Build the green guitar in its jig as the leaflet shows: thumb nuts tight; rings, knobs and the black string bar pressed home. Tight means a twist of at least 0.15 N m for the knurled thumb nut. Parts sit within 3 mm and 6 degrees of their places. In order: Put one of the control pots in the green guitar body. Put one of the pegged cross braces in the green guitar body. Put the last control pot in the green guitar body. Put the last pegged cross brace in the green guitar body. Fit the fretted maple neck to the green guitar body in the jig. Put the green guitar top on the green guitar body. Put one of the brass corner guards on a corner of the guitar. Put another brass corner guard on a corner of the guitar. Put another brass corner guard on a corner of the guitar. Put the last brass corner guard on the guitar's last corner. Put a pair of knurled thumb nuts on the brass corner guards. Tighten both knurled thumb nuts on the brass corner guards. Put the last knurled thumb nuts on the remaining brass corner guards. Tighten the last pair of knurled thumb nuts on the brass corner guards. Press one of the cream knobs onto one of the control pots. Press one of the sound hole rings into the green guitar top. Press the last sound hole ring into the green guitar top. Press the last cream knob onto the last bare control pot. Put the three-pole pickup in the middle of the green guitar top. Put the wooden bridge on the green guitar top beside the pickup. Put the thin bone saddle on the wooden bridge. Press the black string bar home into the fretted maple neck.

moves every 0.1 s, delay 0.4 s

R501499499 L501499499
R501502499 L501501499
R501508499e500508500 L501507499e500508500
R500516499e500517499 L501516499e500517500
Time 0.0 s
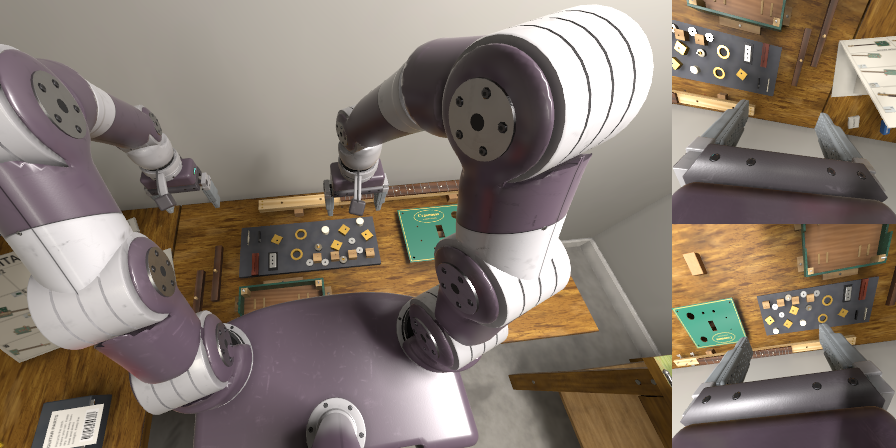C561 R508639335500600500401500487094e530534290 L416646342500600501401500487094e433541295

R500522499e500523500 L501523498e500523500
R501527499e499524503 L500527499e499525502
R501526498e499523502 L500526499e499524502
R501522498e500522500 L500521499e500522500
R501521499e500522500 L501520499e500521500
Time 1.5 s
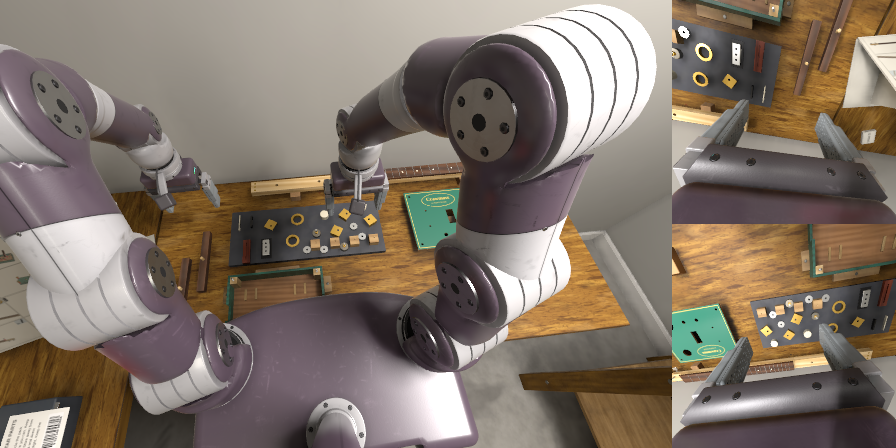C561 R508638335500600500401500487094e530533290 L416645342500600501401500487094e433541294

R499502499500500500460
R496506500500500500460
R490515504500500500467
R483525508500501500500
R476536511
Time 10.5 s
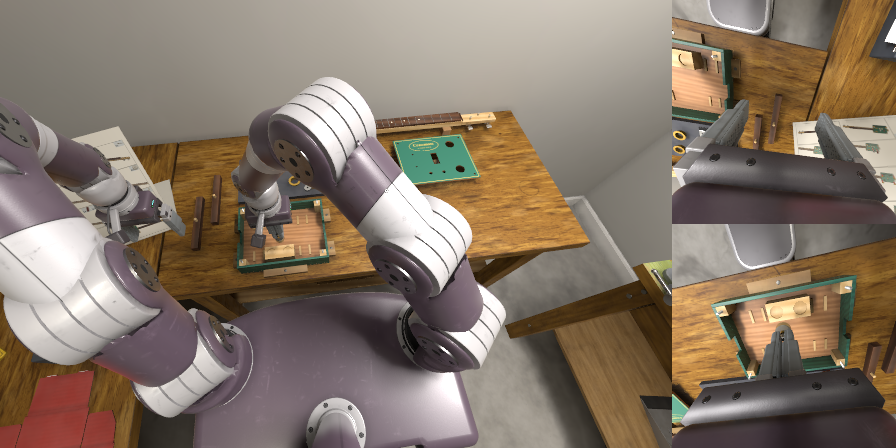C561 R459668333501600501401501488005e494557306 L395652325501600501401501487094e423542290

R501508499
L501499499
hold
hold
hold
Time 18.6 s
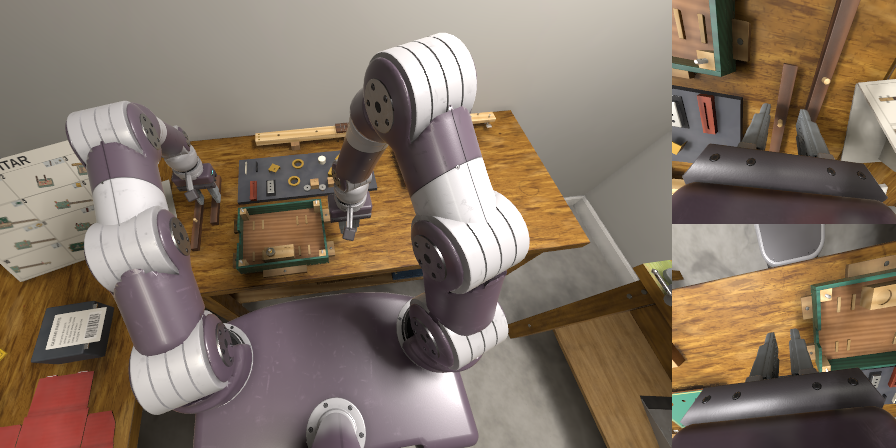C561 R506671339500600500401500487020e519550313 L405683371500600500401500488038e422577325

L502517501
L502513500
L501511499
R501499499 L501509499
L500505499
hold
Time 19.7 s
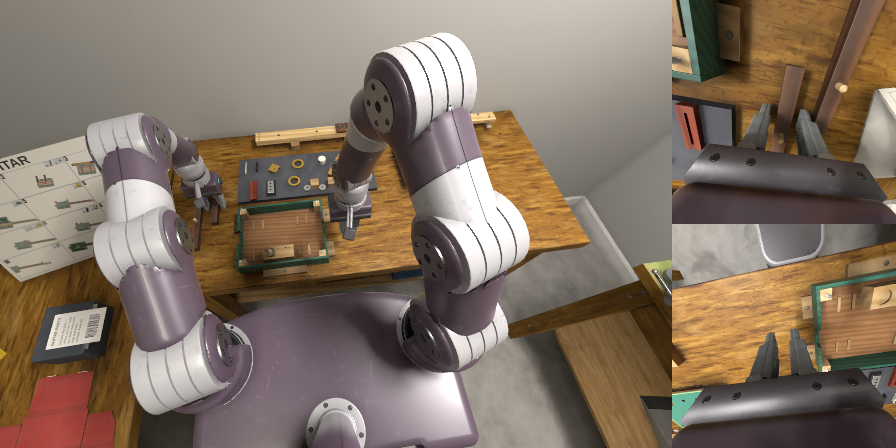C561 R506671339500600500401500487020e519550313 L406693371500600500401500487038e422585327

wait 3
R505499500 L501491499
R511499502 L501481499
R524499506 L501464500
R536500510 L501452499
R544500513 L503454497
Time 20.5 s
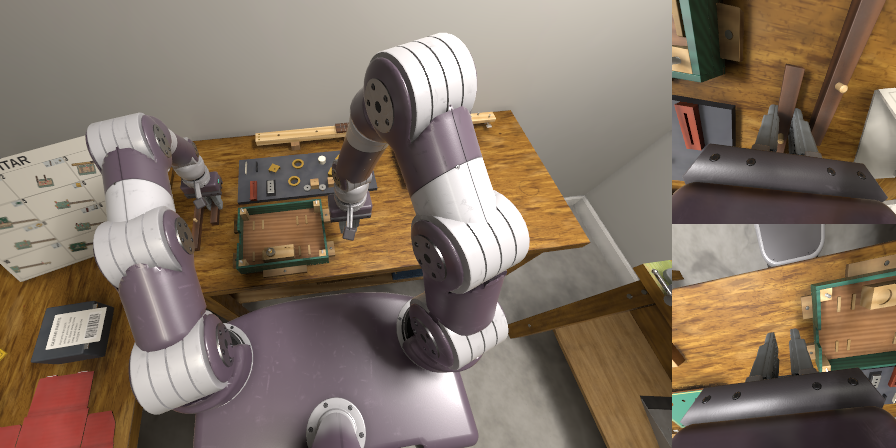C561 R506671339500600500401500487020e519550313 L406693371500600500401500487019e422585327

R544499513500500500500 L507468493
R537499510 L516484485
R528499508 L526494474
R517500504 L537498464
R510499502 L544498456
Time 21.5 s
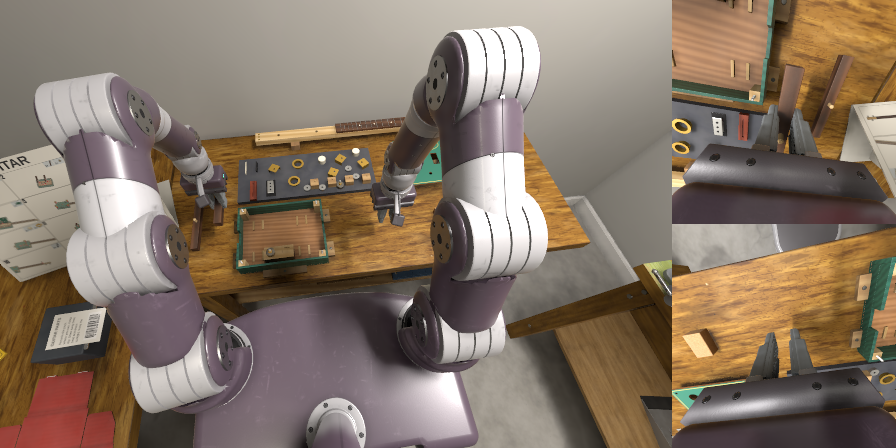C561 R531671347500600500401500487020e535550318 L420672357499600500401499487019e432560315

L518503482
L511511489500500499500
L505518494
L501516498
L500510499
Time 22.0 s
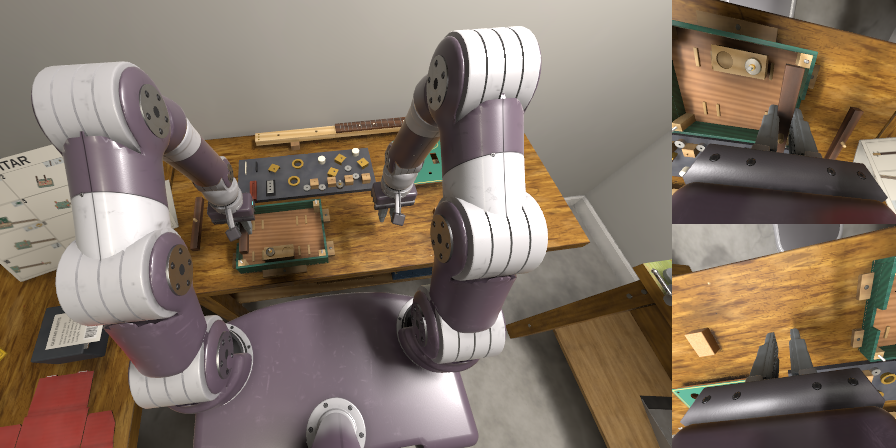C561 R532670348500600500401500487020e535550319 L439672338499600500401499487019e442552309

L500504499
hold
hold
hold
hold
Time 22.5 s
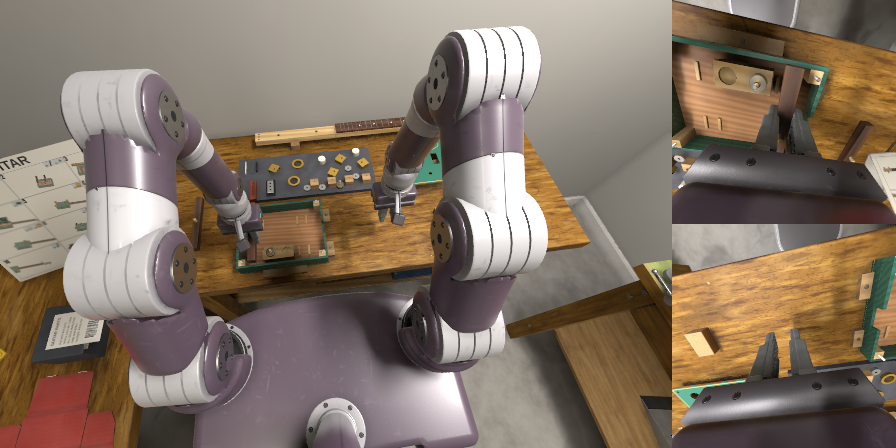C561 R532671347500600500401500487020e535550318 L442679335500600500401500487019e444556312

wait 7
R499500499 L499500499
hold
hold
hold
hold
hold
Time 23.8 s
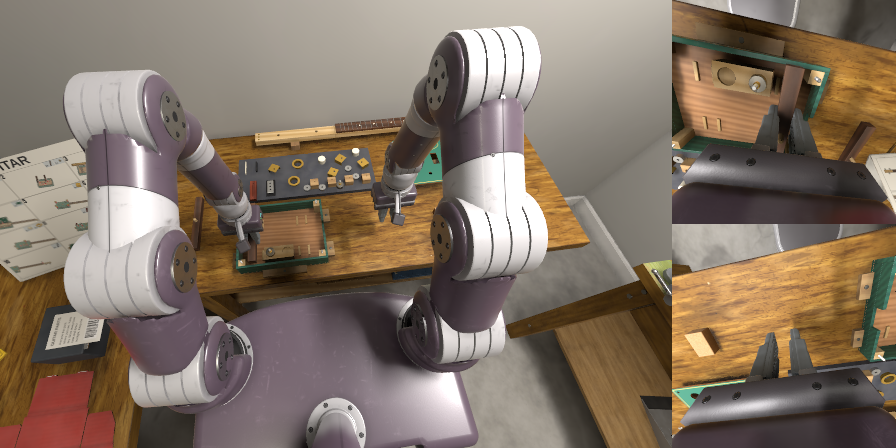C561 R531671347500600500401500487020e535550319 L442679336500600500401500487019e443557312

hold
L501500500501500500500
Re500500499 L502502501502500500500e501500505
L502503502503501501500
L501504502503501501500
L501504501502500500500
L500504499
L500503497
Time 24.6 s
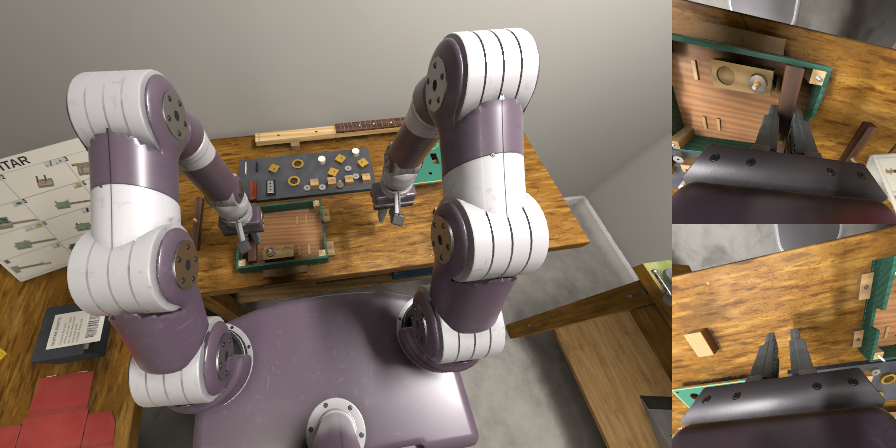C561 R531671348500600500401500487020e535551319 L442681336500600501401500487019e443557313

L500502497
L500503498
L500505499499500500500
L500505500497500499500
L500505500497500498500
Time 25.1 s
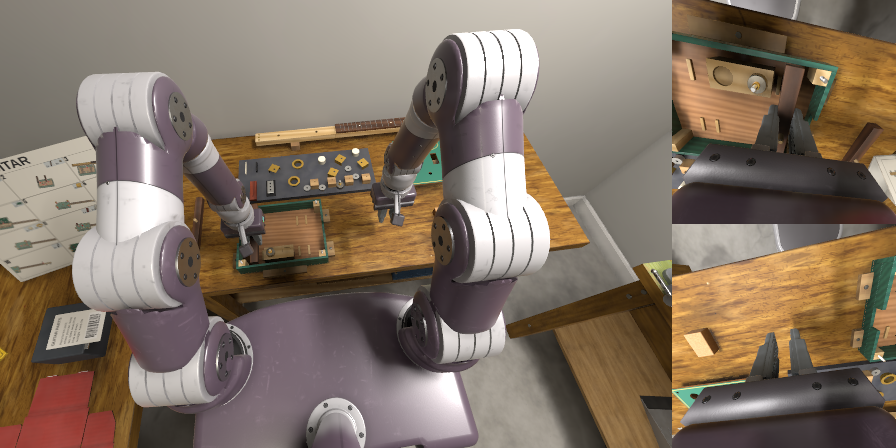C561 R531671347500600500401500487020e535551318 L442683336500600504401500487019e444559315

L500505499498500497500
L501505499500500497500
L501505499
L500504499501500498500
L500504499501500497500
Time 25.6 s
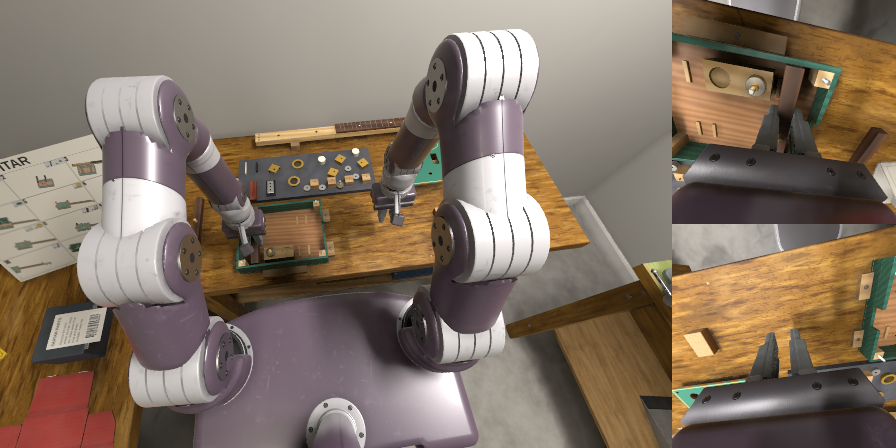C561 R531671347500600500401500487020e535551318 L442686336501600500401501487019e443561317

L500505499
L500505499500500498500
L500505499500500497500
Re500500499 L500504499e496504503
L500503499
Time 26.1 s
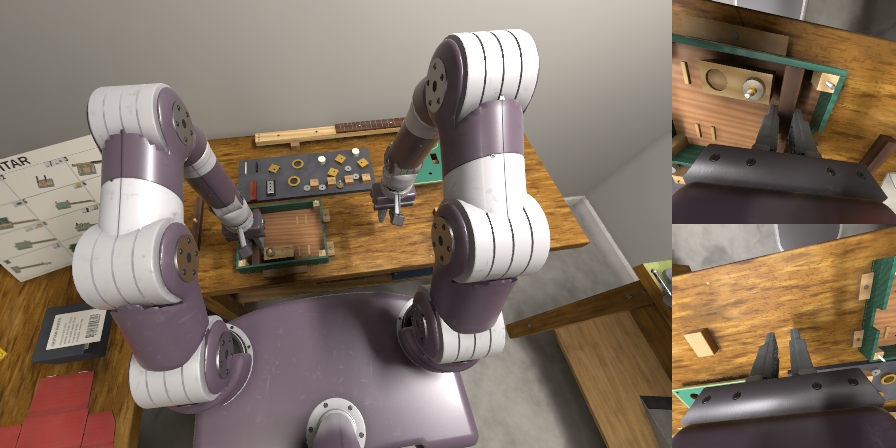C561 R531671347500600500401500487020e535551318 L443689336506600501401506487019e441564318

L499501499501500501500
R501499498 L498500499500500502500
L498500498499500505500
R500499499 L500502499499500507500
L501504500500501506500
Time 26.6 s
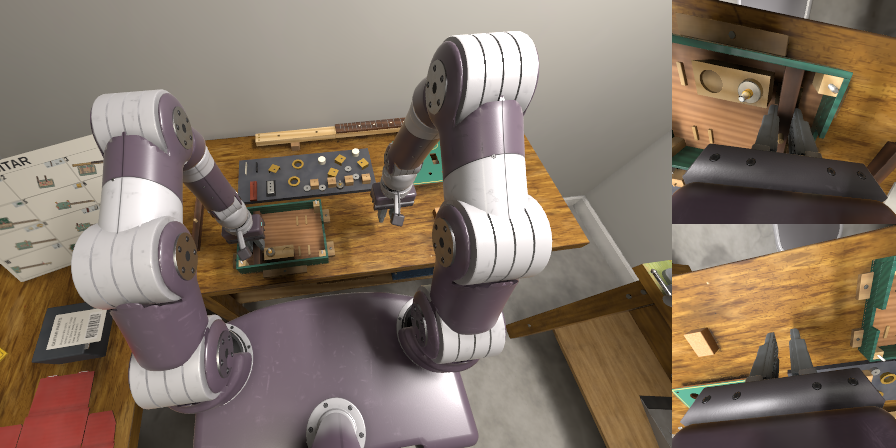C561 R531671348500600500401500487020e535551318 L443692336509600501401509487019e440567319

Re499498505 L501505500e505503505
L501502499500500501500
Re500502498 L500499499500500500500e501502502
hold
hold
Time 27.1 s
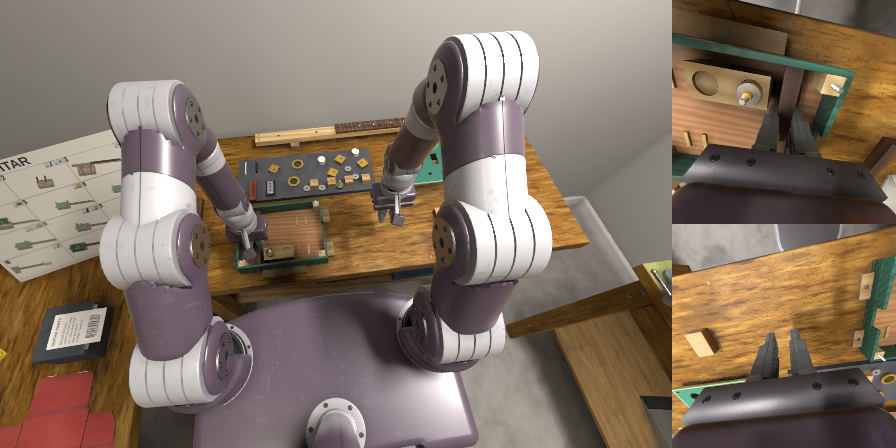C561 R531671347500600500401500487020e535551318 L442693336501600500401501488019e442567323

hold
hold
hold
L500499498500500500510
L500499498500500500508
hold
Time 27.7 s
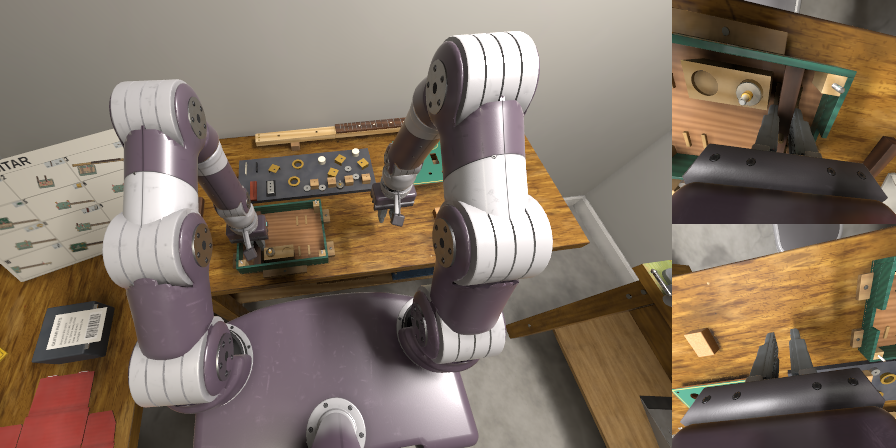C561 R531671347500600500401500487020e535551318 L442693337500600500401500488019e443567324

hold
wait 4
R498499502500498500506 L500492499
R494500506500496500500 L500483499
R486501517500491500500 L500466500
R478502528500484500500 L498453499
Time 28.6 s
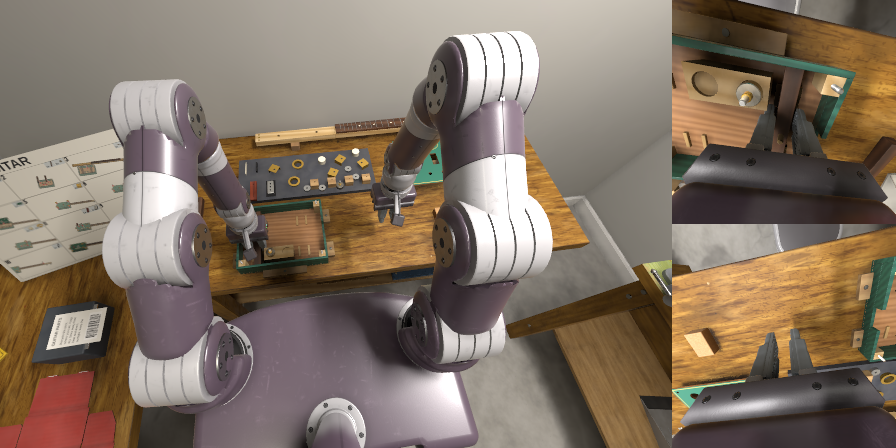C561 R531671347500600500401500487020e535551318 L442693336500600500401500488027e443567323

R470502540500478500500 L492455499
R463503548501474500500 L483468496
R460504551501472500500 L469483494
R461504550501473501500 L455494492
R466503544501476501500 L447500490
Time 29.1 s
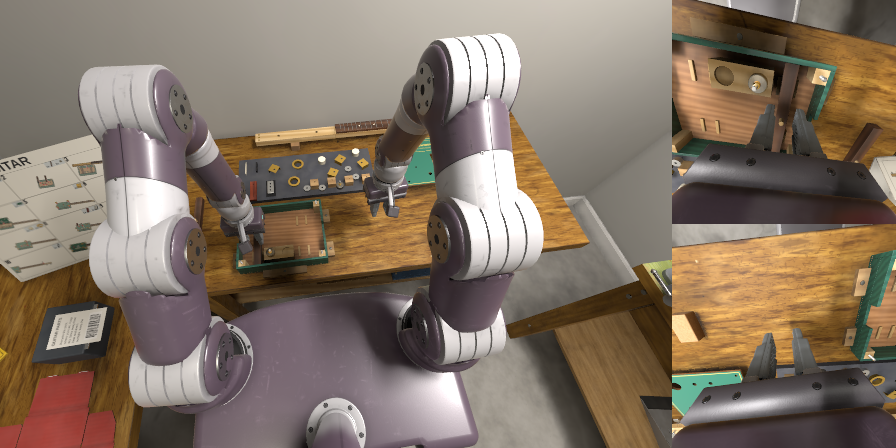C561 R526672354500600499403500474026e532554321 L442680336500600500401500488027e443556316

R471503537501479501500 L443500489
R479504526501485501500 L448500489
R486505518501489500500 L455500490
R493507511501494500500 L466500493500500501500
R497509506501497501500 L476499495
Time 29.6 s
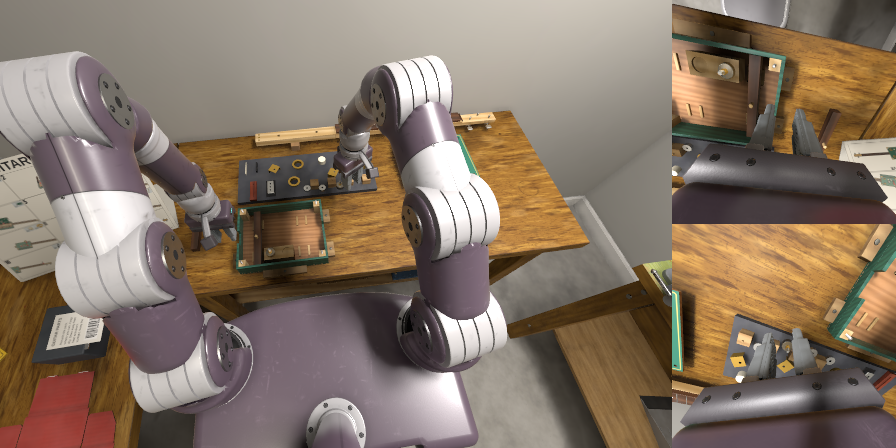C562 R507673379500600499425500434026e522568332 L425671333501600500401501488027e432550307

R500506502 L486499497
L494499498
L498499499
hold
hold
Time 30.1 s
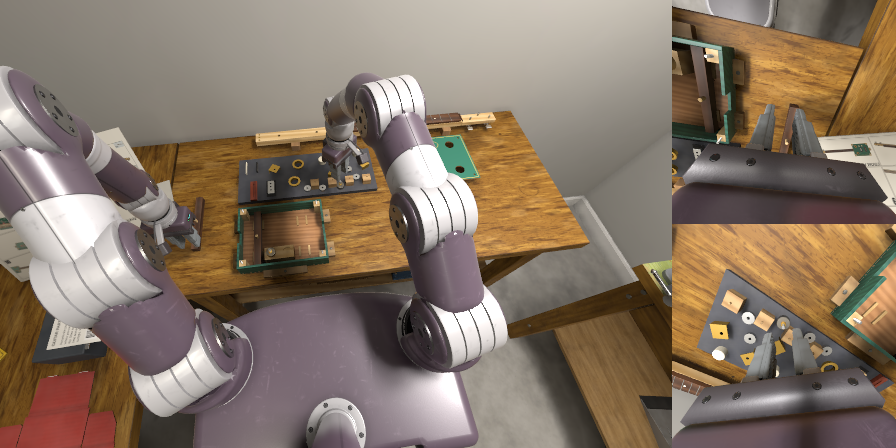C561 R500677388500600500438500421026e518577337 L404672330501600500401501488027e419552304

hold
hold
hold
hold
L502499499
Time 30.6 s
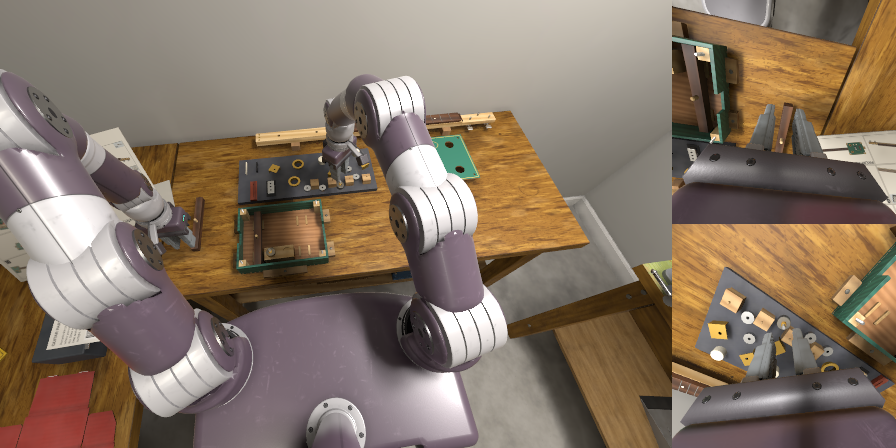C561 R500678389500600500438500421026e518577337 L402672330500600500401500488027e418552303

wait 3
R501509499
R501519499
R500521499
R500516499
R501508499
